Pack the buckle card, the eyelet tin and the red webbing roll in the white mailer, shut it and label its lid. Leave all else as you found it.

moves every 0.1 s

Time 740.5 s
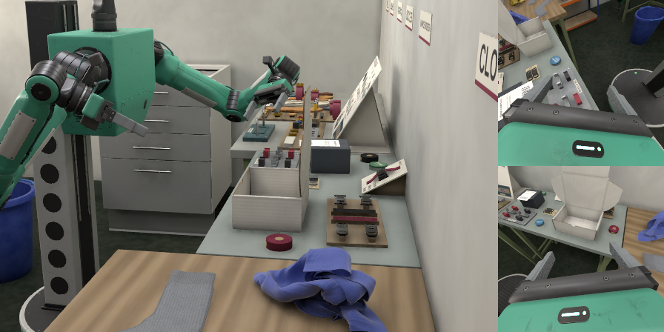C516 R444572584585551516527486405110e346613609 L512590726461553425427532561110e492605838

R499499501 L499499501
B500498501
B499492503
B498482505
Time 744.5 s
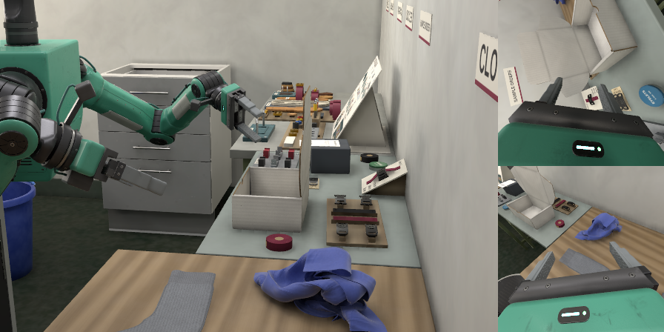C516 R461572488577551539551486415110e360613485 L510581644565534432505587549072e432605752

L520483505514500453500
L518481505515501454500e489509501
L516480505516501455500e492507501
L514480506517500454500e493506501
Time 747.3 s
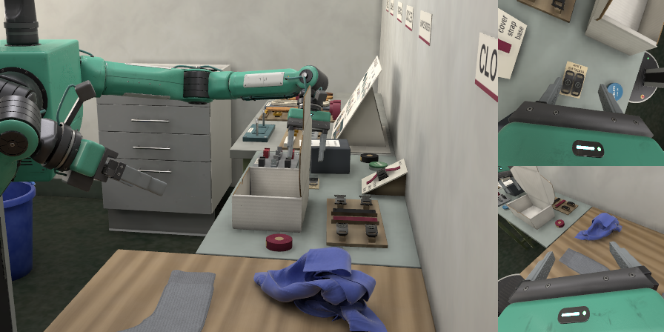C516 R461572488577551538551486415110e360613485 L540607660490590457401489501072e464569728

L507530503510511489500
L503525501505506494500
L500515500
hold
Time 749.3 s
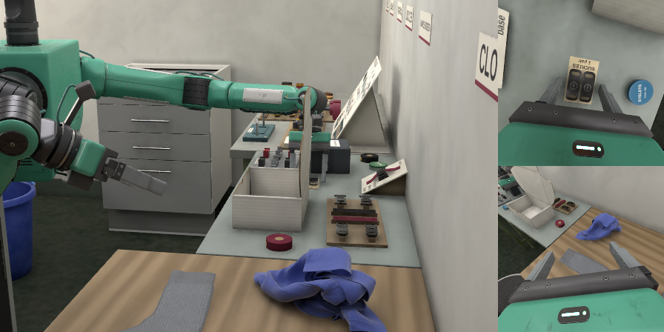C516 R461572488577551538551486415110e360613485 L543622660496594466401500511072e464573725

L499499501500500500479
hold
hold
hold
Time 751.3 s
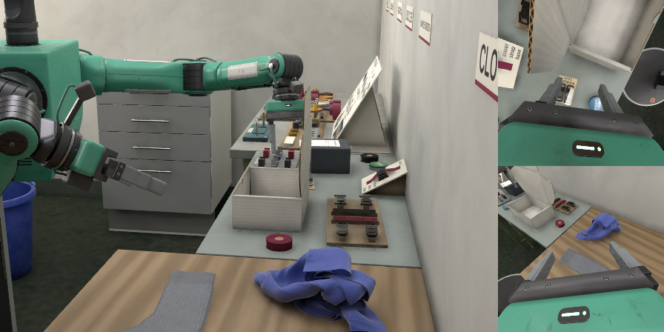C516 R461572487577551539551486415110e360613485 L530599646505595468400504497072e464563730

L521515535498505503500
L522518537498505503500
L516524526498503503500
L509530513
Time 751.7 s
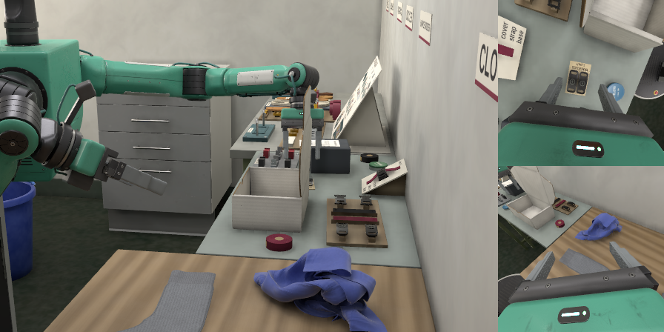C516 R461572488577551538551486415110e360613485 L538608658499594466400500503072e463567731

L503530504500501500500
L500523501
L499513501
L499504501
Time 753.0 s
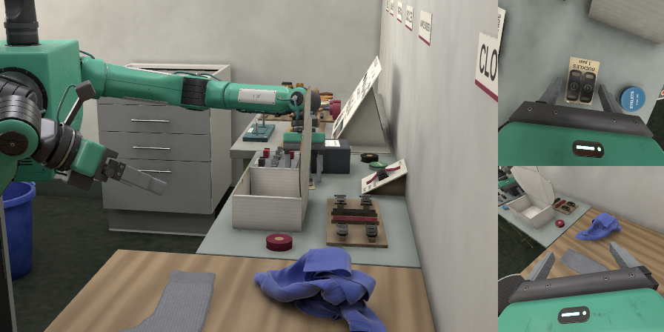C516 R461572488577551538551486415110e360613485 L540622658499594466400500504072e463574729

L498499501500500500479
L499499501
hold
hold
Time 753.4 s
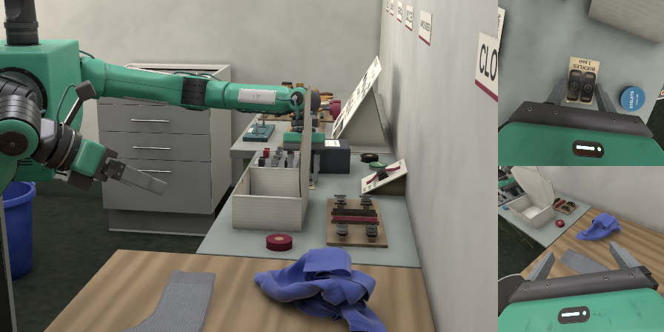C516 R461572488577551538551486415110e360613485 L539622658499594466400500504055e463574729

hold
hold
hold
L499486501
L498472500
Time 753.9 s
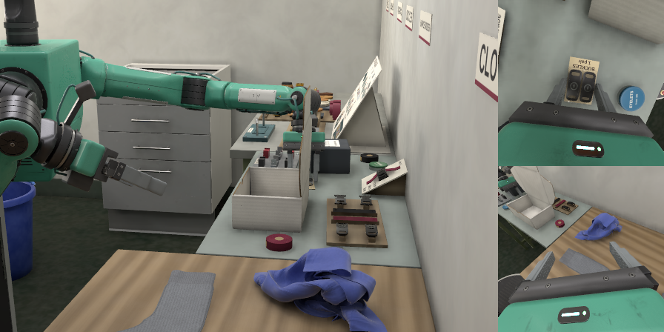C516 R461573488577551538551486415110e360613485 L539620658498594466400500504055e463573729

L495458498499499500500
L489454493499498499500
L482457483500496498500
L476467471500494498500
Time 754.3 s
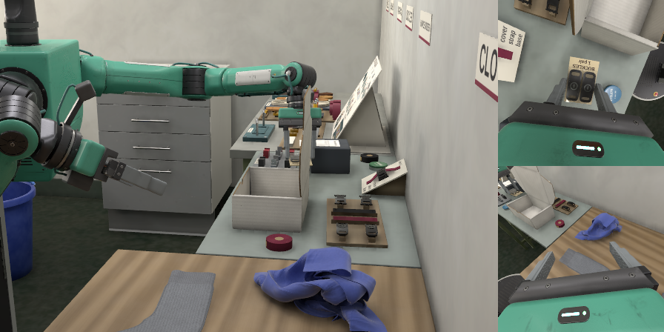C516 R461572488577551539551486415110e360613485 L537605656500594465400501502055e463566731

L474479461500493498500
L476487455499492498500
L480492451499491499500
L486493450499491500500
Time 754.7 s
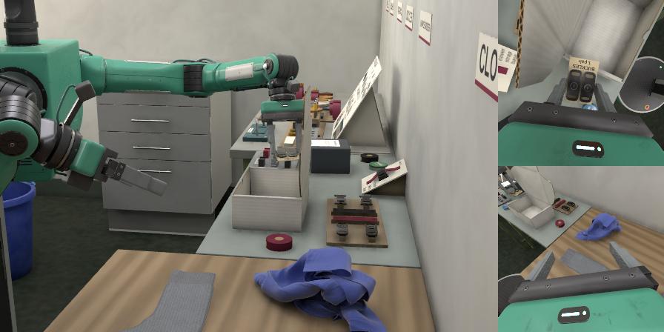C516 R461572488577551539551486415110e360613485 L526597639507594466400504491055e465564728

L489493447500491500500
L491493447500491501500
L490494448499491501500
L489496450499491501500
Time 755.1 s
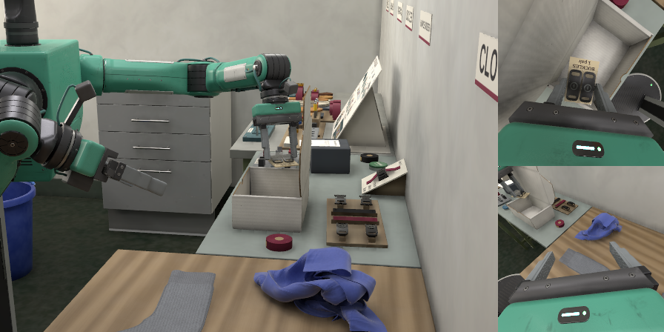C516 R461573487577551538551486415110e360613485 L521595615510594467403502477055e470561712

L486499450499492501500
L486503454500493501500
L488509466500495501500
L491513479500496501500
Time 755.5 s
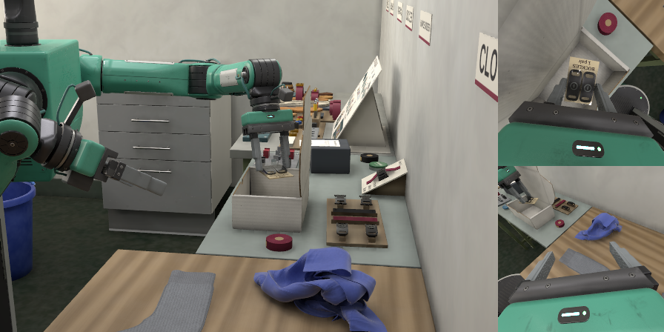C516 R461573487577551539551486415110e360613485 L516596596512594468406500467055e472561698

L496510492
L498504498499500500500
L499499501
hold
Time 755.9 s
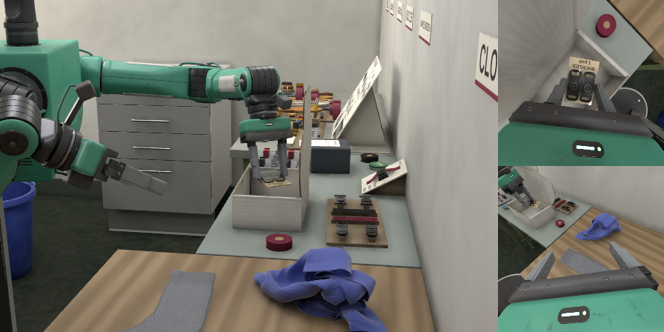C516 R461572488577551538551486415110e360613485 L515599593512594467406500465055e472562696

hold
hold
L499511501
L499525501501500500500
L499535501
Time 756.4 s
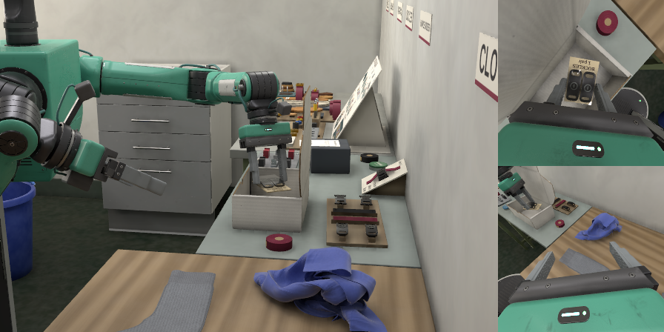C516 R461572488577551538551486415110e360613485 L515602593512594467406500466055e472565696

L499536500
L498531500
L498525501
L499517501
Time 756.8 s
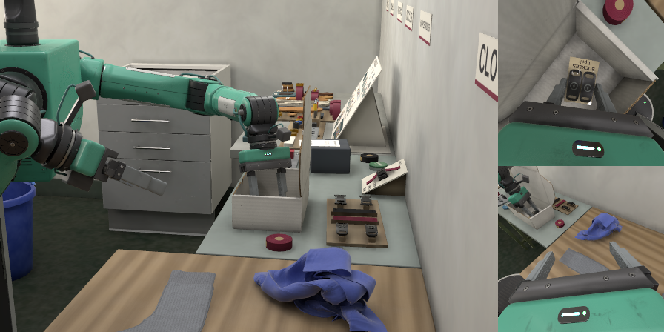C516 R461572488577551538551486415110e360613485 L515618593512594468406500465055e471572696

L499514501500500500510
L499507501
hold
hold
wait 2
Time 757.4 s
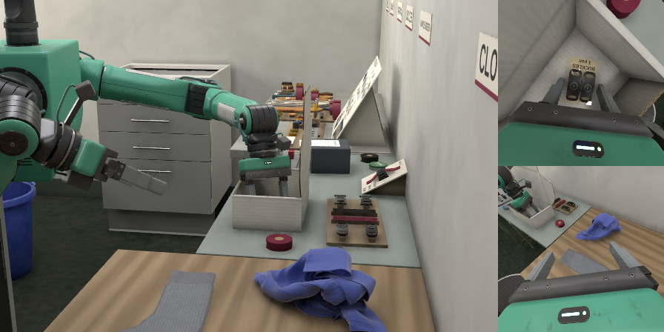C516 R461572488577551538551486415110e360613485 L515622593512594468406500466065e471574696

L499485501
L499470501500499499500
L499457505500498499500
L498453510500496500500
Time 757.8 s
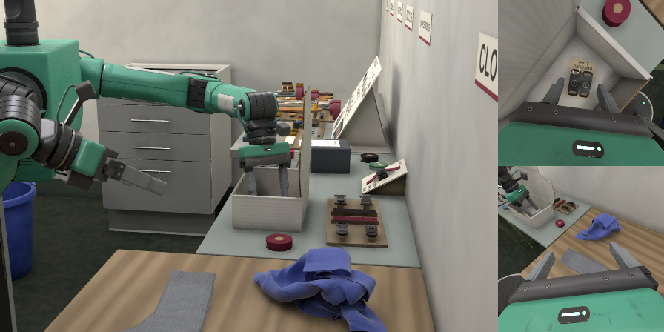C516 R461572488577551539551486415110e360613485 L514612594513594469407501464065e472568697

L498455522499491500500
L497463534499485499507
L496478547499480499500
L495491553499477499500
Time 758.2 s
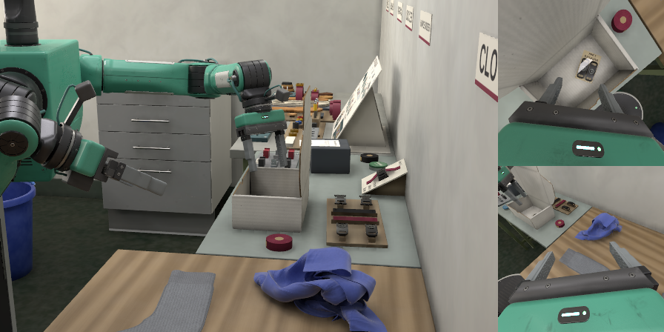C516 R461572488577551539551486415110e360613485 L514597606520593470415501447072e471561709

L494501555499476499500
L495504555499476498500
L495505555499476498500
L495505555499476499500
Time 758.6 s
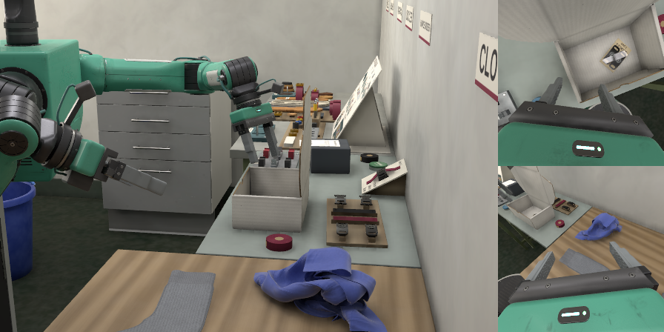C516 R461572488577551539551486415110e360613485 L513598629531592477439501421072e464562729

L495506555500476499500
L495509555500476499500
L495516551500478499500
L496522544499481499500
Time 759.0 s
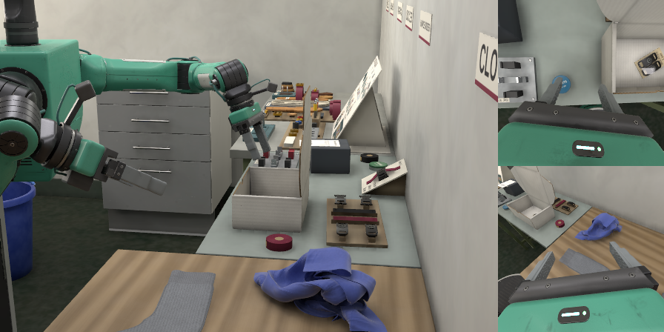C516 R461572488577551539551486415110e360613485 L512601649538592487465501406072e456564744

L498526532500486499500
L500527519500491500500
L501526509500496500500
L501523505
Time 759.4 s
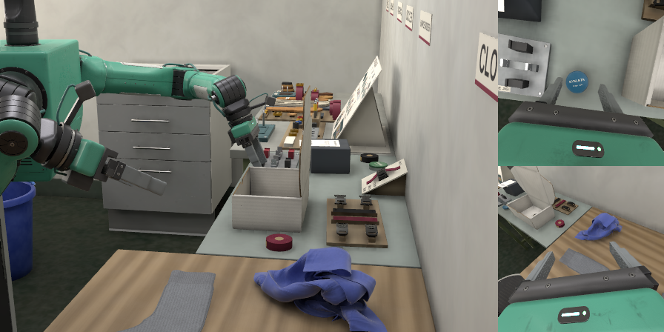C516 R461572488577551539551486415110e360613485 L512612660540591493483500402072e451570749

L500514503
hold
L499499500
hold
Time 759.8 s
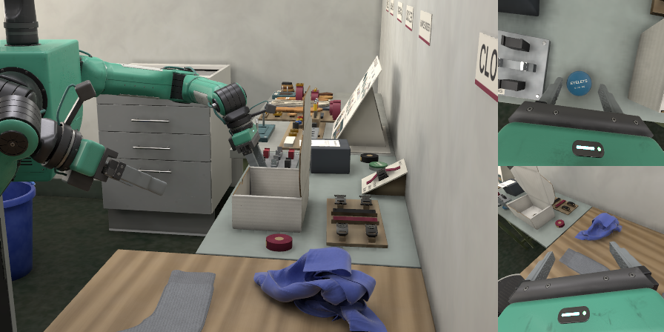C516 R461572488577551538551486415110e360613485 L512617661540591493483500401072e451572749

hold
hold
L500503501
L502508502
L502511502
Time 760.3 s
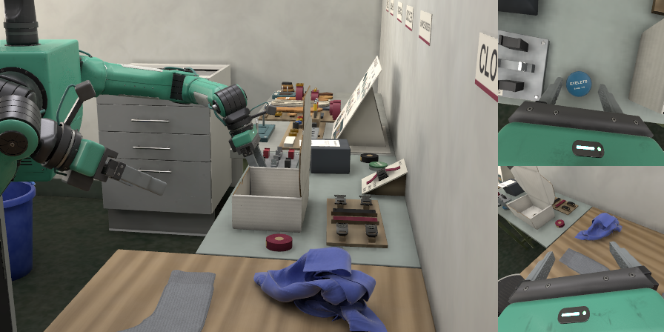C516 R461572488577551539551486415110e360613485 L512618661540591493483500401072e451573749

L502509502
L501505501
hold
hold
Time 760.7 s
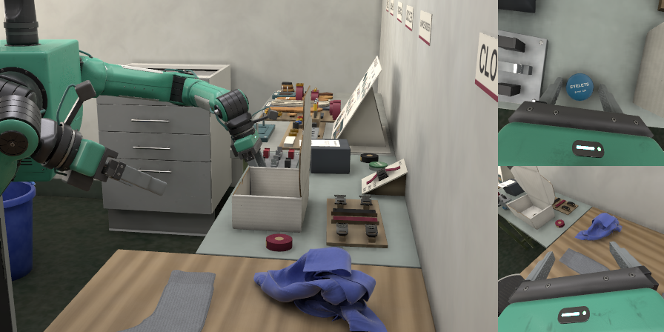C516 R461572488577551538551486415110e360613485 L513622661540591493483500401072e451574749

L499500501500500500476
hold
hold
hold
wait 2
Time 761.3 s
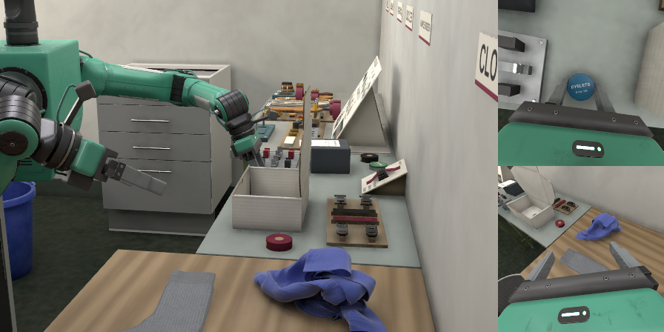C516 R461572488577551538551486415110e360613485 L513622661540591493483500401052e451574749

L498485500e502490501
L498469499
L498455495
L499451488500499499500
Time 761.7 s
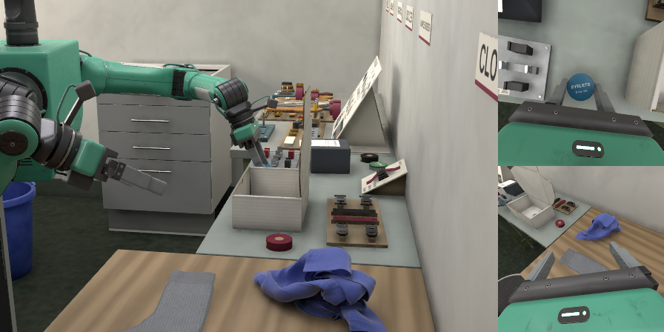C516 R461572488577551538551486415110e360613485 L513612661540591493483500401052e452569749

L505456473500497499500
L510468460500496498500
L514480450500495498500
L514487448499494497500
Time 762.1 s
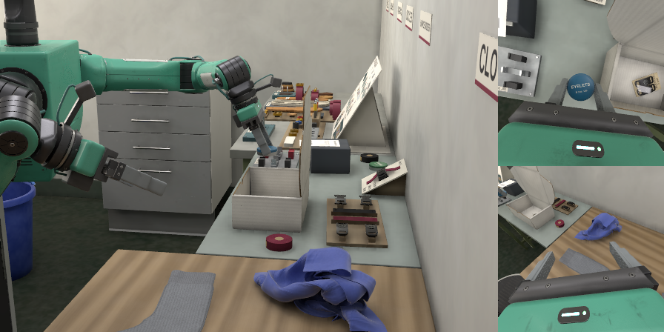C516 R461573487577551538551486415110e360613485 L516598645542591495488501401052e462562735

L515490447499494497500e524492448
L515492448499495497500e521490446
L516494448500495497500e517493446
L515498451500495497500
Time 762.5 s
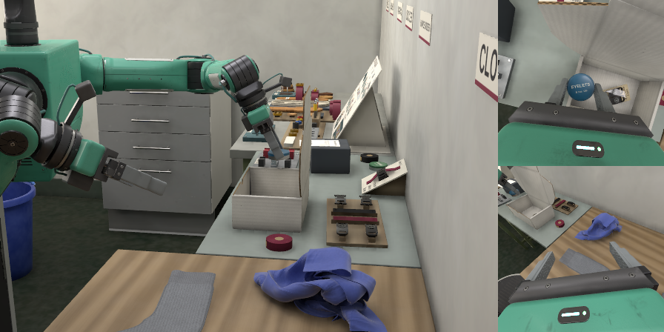C516 R461572488577551538551486415110e360613485 L523594623545589498496500400052e470559712

L511507463
L507514477499498499500
L503512491499499499500
hold
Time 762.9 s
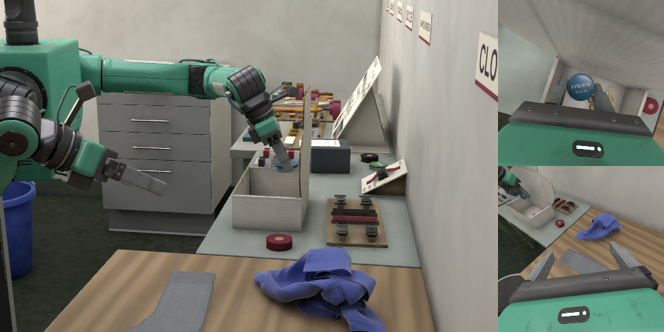C516 R461573488577551539551486415110e360613485 L526598611547589500500500400052e472561700

hold
hold
L499511500
L499524500
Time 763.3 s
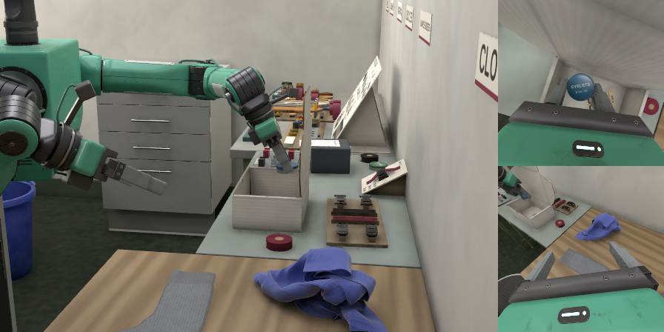C516 R461572488577551538551486415110e360613485 L526600611547588500500500400052e472561700

L498534501
L498535502
L498531501
L499524501
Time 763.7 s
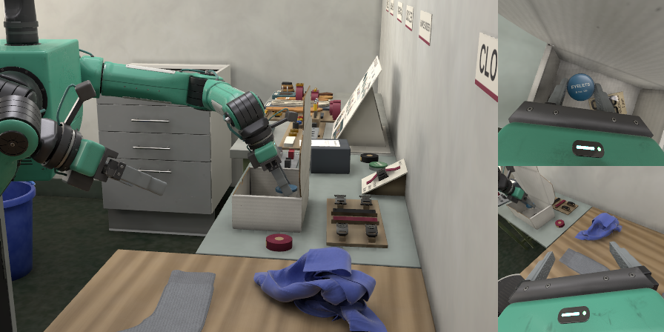C516 R461572488577551538551486415110e360613485 L526614611547588500500500400052e471569700

L499518500
L499513501500500500513
L498507501
L499502501
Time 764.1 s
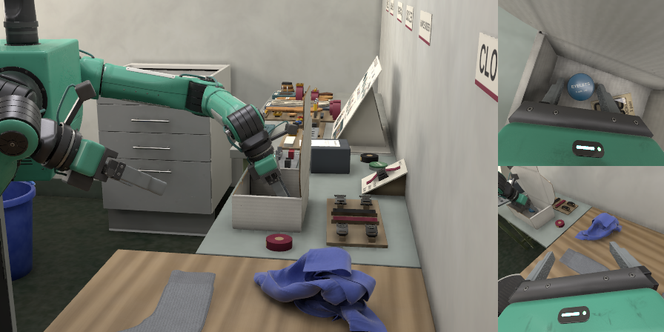C516 R461572488577551538551486415110e360613485 L526621611547588500500500400065e471572700

hold
hold
hold
R505501511509496501462 L499484501
R513503523518491504500 L499468501
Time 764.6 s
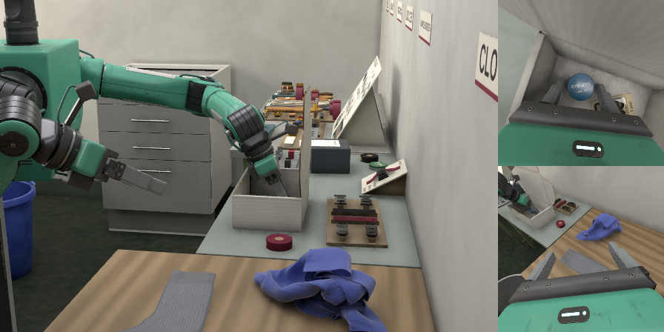C516 R462573489576549542553490416096e361613485 L526619611547588500500500400065e471571700

R522507535525485512500 L497453502500502500500
R527509543527482521500 L494448505500506500500
R528511547525481530500 L490449512500513500500
R527511546521482535500 L486457518500519499500
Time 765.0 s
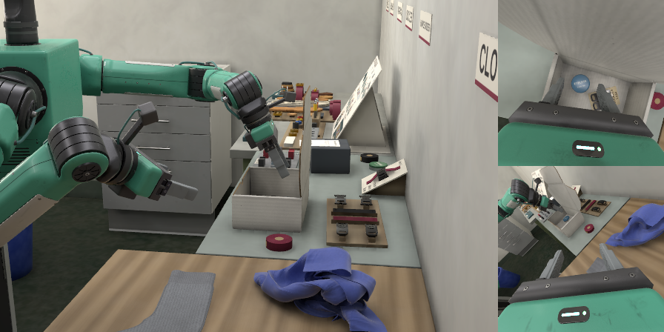C516 R472576503555544571567528431072e371604478 L524602612547588497494500400065e471562705

R523510539515487532500 L486471520501520500500
R520508531510493527500 L489483519501517500500
R519507527509496524500 L490489517501515501500
R519507525506499522500 L492490518500514501500
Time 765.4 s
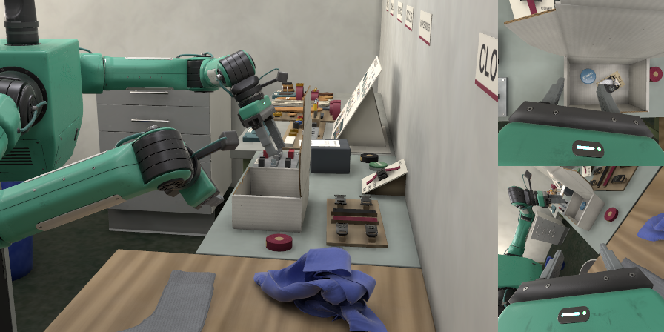C516 R482581518522543588555568453072e383583469 L520591620545588486468501405065e469558717

R517508523501503520500e525472495 L494491520501513502500
R515508523497505519500e527494502 L496492522501513502500
R515508524496505518500 L496491522501513502500
R517511526491506518500 L497489526501514502500
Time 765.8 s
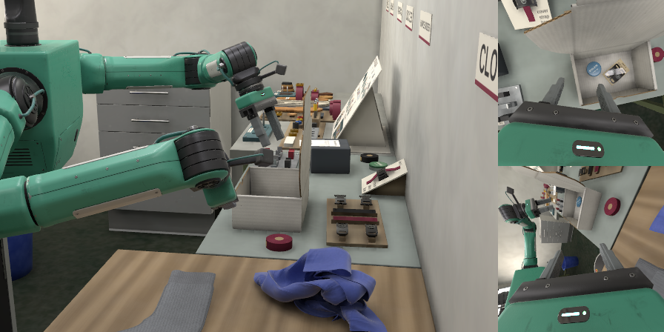C516 R490584527512546588532583453072e394578468 L518587628540589479450502413065e465557727

R519519532479511518500 L498486536502518504500
R522526536467515516500 L499482546503522505500
R525531535460517510500 L499481552504523505500
R529532531457517504500 L499483549503522505500
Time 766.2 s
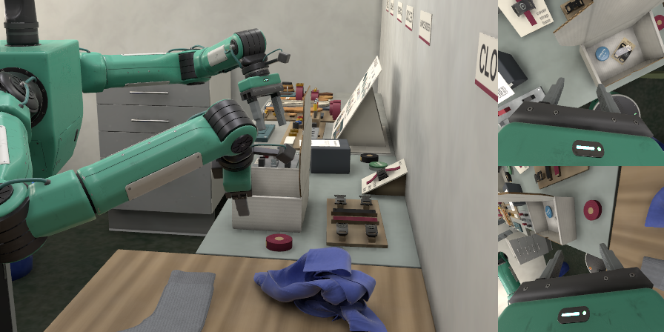C516 R501595542510579560500561420072e413581475 L518580646527592473426502433065e459555740

R531531524456516497500 L498487538502519504500
R532529518459513492500 L498490527502514503500
R526528512469509490500 L498495514501507501500
R518528506479505492500
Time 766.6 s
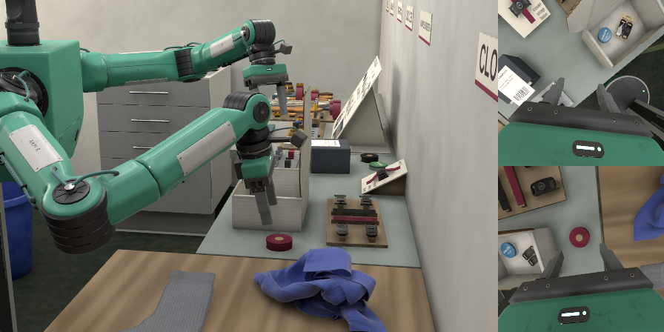C516 R513608551523597507485510402072e435583487 L518577658517594470414500449065e455554746

R509527502488503495500
R503522500495501497500
R500513500
hold
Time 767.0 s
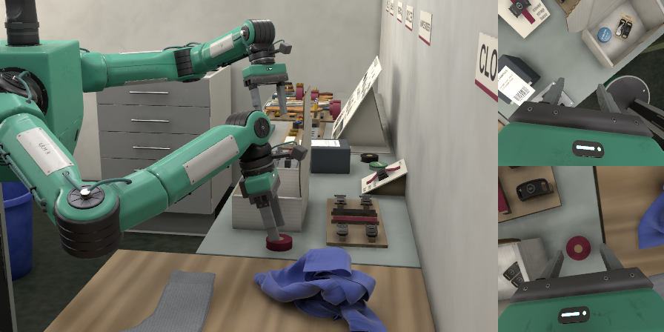C516 R516617551527596495483500401072e436586490 L518577658517594470414500449065e455554746

hold
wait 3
R498498501 L499500500
hold
hold
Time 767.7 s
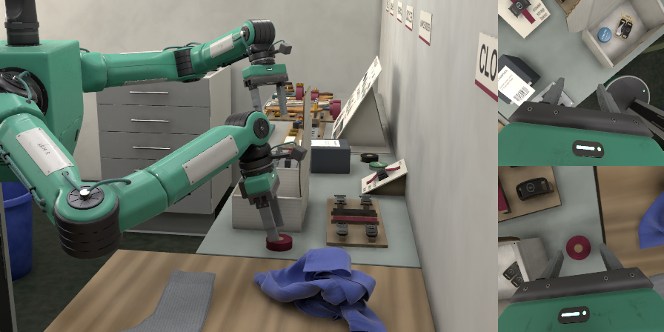C516 R516617551527596496483500401072e436586490 L518577658517594471414500449065e455554746

hold
hold
Re503487497
Re503476493
Re503472493
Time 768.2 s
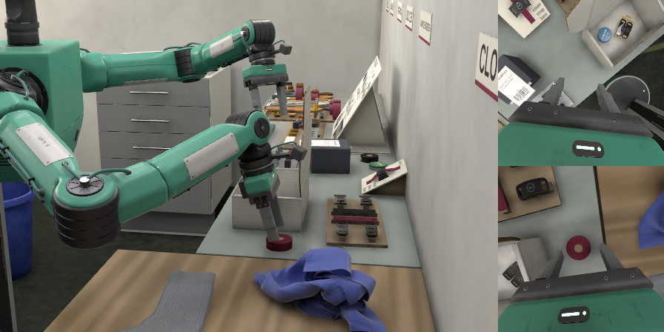C516 R516617551527596495483500401072e436581488 L518577658517594471414500449065e455554746

R499498500e503473494
Re503474495
Re503474496
Re503474497
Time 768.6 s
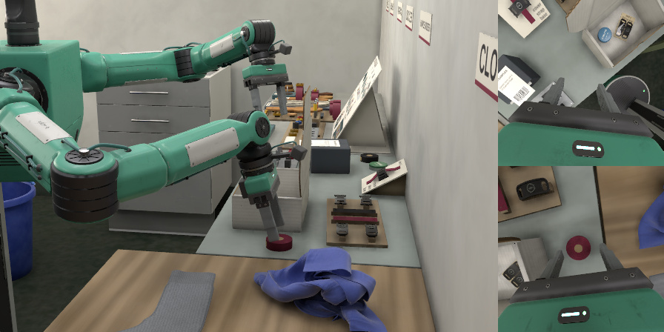C516 R516617551527596495483500401072e437570485 L518577658517594471414500449065e455554746

R499499500e503479499
Re503489501
hold
hold
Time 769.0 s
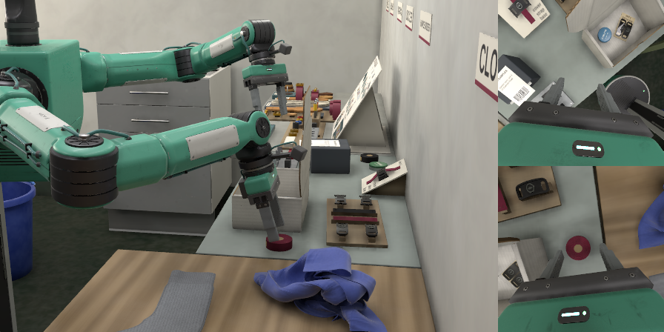C516 R516617551527596495483500401072e437564485 L518577658517594471414500449065e455554746

hold
R501505504
R503512506
R503515505
R501513502
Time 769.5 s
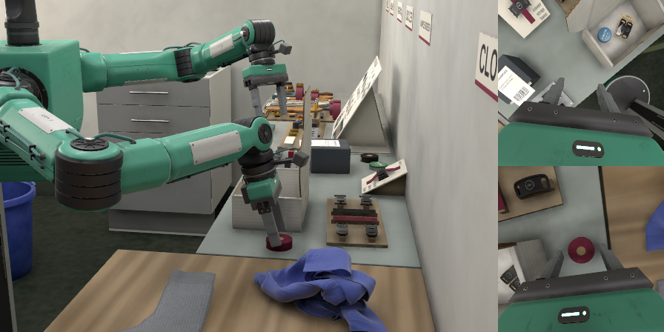C516 R517621553527596496483500401072e439566486 L518577658517594471414500449065e455554746

R499508501
hold
hold
R499498500500500500477
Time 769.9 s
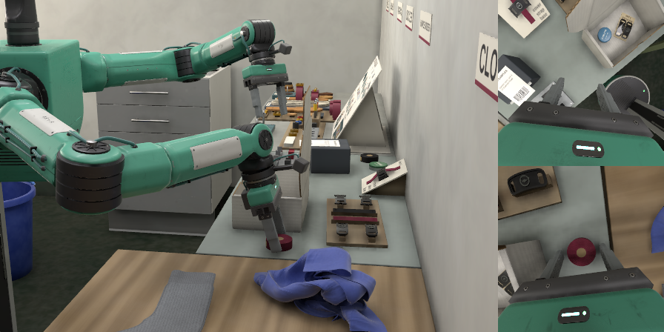C516 R517624553527596495483500401072e439567486 L518577658517594471414500449065e455554746

hold
R499499500
hold
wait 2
R499485501
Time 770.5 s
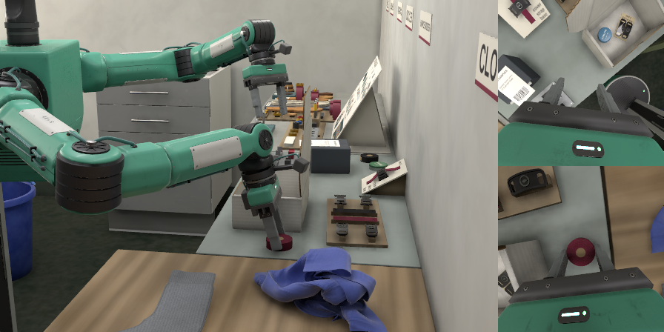C516 R517624553527596496483500401053e439567486 L518577658517594471414500449065e455554746

R498470502
R495456508500500499500
R492452516500500498500e509482506
R489457530500501497500
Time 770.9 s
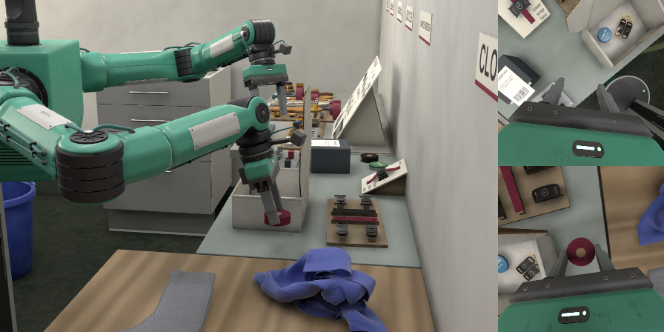C516 R516611555528596496483500401053e440562486 L518577658517594471414500449065e455554746

R488466542500501496500
R489479551500501497500
R492486554
R494491557501500501500e534497539
